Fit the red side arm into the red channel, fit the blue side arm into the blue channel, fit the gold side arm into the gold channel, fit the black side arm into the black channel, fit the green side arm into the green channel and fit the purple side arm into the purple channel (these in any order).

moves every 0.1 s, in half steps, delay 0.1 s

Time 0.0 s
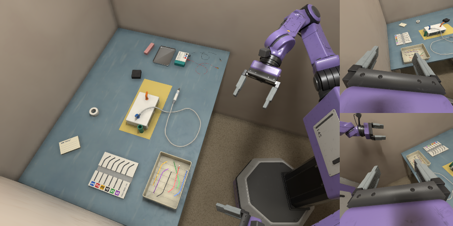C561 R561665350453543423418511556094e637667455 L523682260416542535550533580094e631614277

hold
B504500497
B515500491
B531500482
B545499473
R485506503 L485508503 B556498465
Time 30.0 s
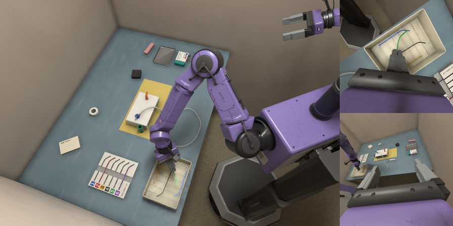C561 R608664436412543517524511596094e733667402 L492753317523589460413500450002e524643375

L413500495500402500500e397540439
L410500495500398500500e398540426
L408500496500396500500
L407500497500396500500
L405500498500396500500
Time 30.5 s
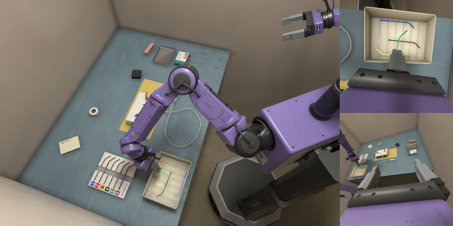C561 R608664437412543517524511597094e733667401 L476753316543588482462500407002e505650363

L403500499501396502500
L401500499501394502500e443528396
L399500500501394502500
L399500500501394502500
L397500501501396502500
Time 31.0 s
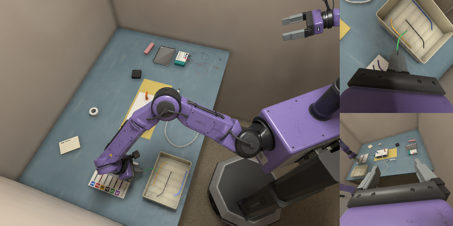C561 R608664436412543517524511597094e732667402 L456753316545588515532499405002e491656342

L401500499501400502500
L406500500501408502500
L418502499501418502500
L432502499499432503500
L447504499499448503500e494514484
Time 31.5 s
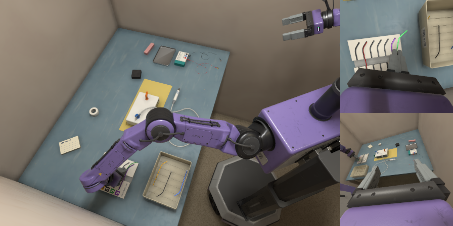C561 R608664436412543517524511597094e732667402 L437753315526588539583499445002e487660327

L462518501498464501500
L477534501500478500500
L488552501500488500500
L494560499
L499556498
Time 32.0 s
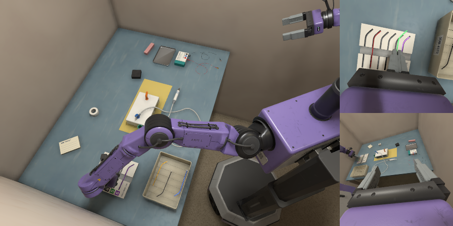C561 R608664437412543517524511596094e732667402 L430757315516588544595499468002e485665323

L500546500
L500528500
hold
hold
hold
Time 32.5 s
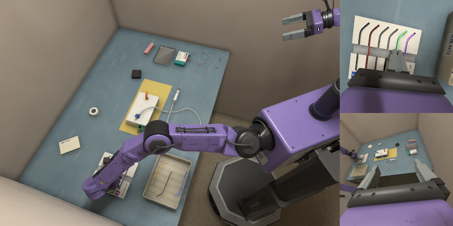C561 R608664436412544517524511597094e732667402 L430766315515588544595500469002e484670321

L500500500
hold
L500502500
L501506502
L499508503500502500500
L499510503
L499508503
L500508500
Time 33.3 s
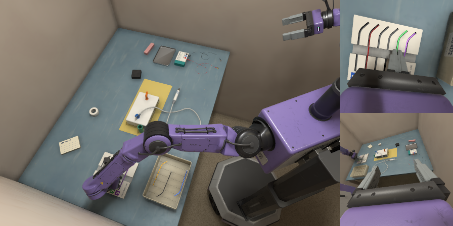C561 R608664436412544517524511597094e732667402 L430767315515589544595500468002e484671320

L502508499
L502508499
hold
L500504500
hold
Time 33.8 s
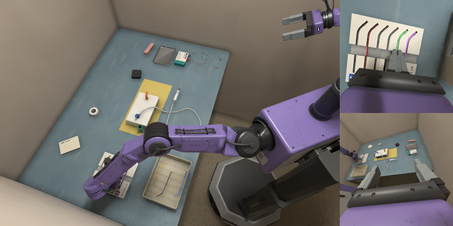C561 R608664436412544517524511597094e732667402 L430768315515589544595500468002e484672320

hold
hold
L500500500500500500510
L500500500500500500508
hold
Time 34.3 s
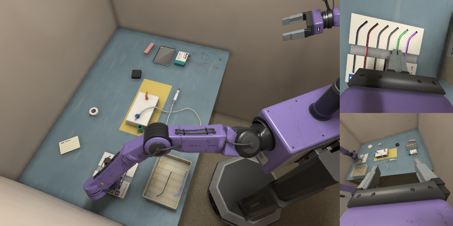C561 R608664436412544517524511597094e732667402 L430769315515588544595500468012e484672320

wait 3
L500490500
L500478500
L503458501
L512444499
L536434496
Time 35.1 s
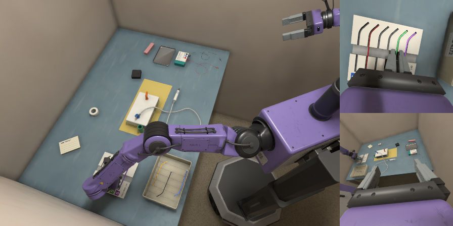C561 R608664436412544517524511597094e732667402 L430766315515589544595500468010e484670321

L565434490500502500500e523424549
L606444483500504500500e530416559
L637456479e536418562
L659474476502504499500e536428555
L669486477502506499500e534444547
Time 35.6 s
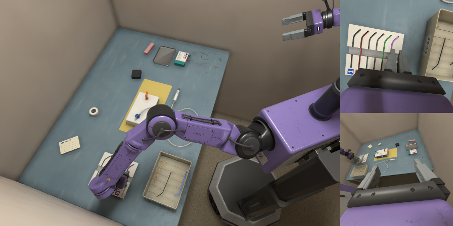C561 R608664436412544517524511596094e732667402 L443754313515589544594500467010e489656330

L673498474e529458541
L669504477501506497500e524470532
L650518480501506497500e512488518
L625532482e499504506
L585546487501504497500e488520493
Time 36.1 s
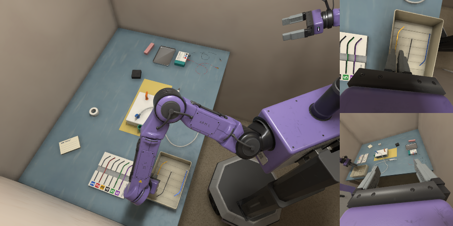C561 R608664436412544517524511596094e732667402 L476753309516588544593501464010e495647338

L549556491
L521552496
L507542500
L503526501
hold
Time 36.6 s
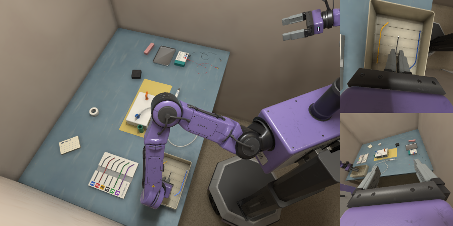C561 R608664436412544517524511597094e732667402 L486763307518588544593500463010e492651335

hold
hold
hold
L500510500
L500518500
L500524500
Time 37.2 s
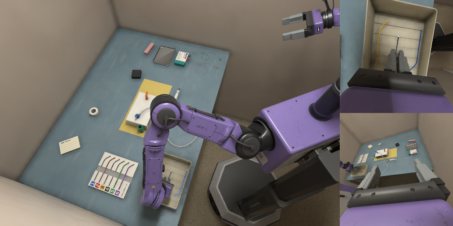C561 R608664436412544517524511597094e732667402 L487765307518588544593500462010e491652335

L500522500
L499516498
L500510500
L500506500
hold
